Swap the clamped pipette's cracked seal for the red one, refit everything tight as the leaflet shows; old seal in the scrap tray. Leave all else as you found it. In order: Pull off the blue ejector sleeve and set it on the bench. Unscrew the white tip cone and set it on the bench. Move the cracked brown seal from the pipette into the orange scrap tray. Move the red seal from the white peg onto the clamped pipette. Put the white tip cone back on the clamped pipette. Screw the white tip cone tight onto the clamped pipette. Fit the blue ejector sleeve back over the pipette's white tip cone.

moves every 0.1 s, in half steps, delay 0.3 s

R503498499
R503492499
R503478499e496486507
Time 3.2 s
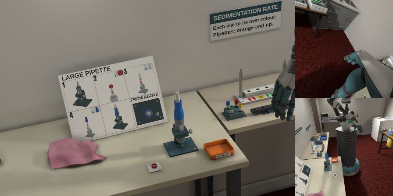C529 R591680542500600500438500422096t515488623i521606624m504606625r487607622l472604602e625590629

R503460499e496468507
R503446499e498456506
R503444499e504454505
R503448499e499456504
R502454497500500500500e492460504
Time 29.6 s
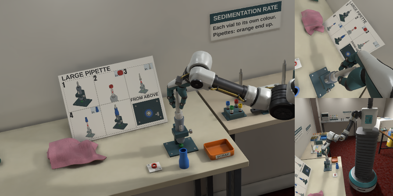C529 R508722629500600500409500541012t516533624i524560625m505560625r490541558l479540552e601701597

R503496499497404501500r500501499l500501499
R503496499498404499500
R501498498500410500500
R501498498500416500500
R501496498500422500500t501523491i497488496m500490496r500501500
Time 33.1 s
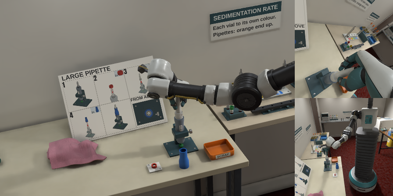C529 R507721628500600500561500579013t515533624i524560625m506561625r490540563l479539557e564684574

R504496498499392502500m500491497r500500497l500500498
R506496499499388502500i498488496r500500497l500500498
R503496499502388501500
R503496499502386501500t500520493r500501498l500501498
R503496499500386500500
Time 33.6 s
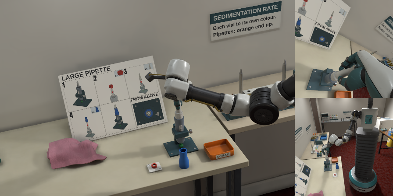C529 R507721628500600499487501599013t516533624i524560626m506561625r491540559l479540554e584702578

R503496499499388502500
R501496498499390502500m500493496r499501499l500501499
R501496498497396501500
R503498499497398501500r499501499
R501496498499402502500t500519493r500502499
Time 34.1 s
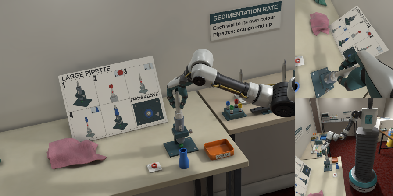C529 R508721629500600501405500531012t516533624i524560626m505560625r490541557l479541551e603700599

R501496498499404502500
R500496500498406499500
R500498500498414499500
R500498500500420500500
R501496498500432500500t500512496i499493497m500495498
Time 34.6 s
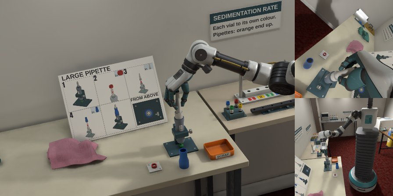C529 R508721629500600500417500444012t515533624i524560626m506561624r490543556l478541551e595688608

R502494497500460500500t500502500i500499500m500499500
R501494498500498500500t500498500i500502500m500502500
R503496499502540501500t500497500i500504500m500504500
R506496499502568501500t499496500i500507500m500506500r500499501l500499501
R505496496500582500500t500496500i499506500m500504501r500499502l501497503
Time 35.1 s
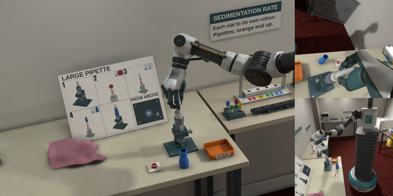C529 R507721629500600500449500414016t516531624i524561626m505561625r490543556l478541551e581679605

R503496495500590500500i499503500r500498506l500498505
R501496496500596500500t500499500m501501500r500499504
R499496494499598502500m501500500r500499507l500500502
R499496494499596502500l500501503
R501498496500598500500r500499503
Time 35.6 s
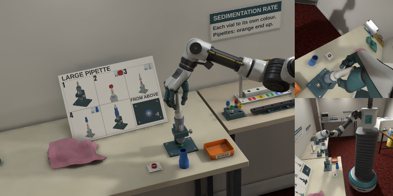C529 R508721629501600501404501472026t515526624i524568626m506567625r490541561l478539555e601692608

R501498496500600500500r500500501l501500502
R499498497500602500500l501500501
R499498497499602497500
R499498497499600497500l500500501
R501498496499602497500
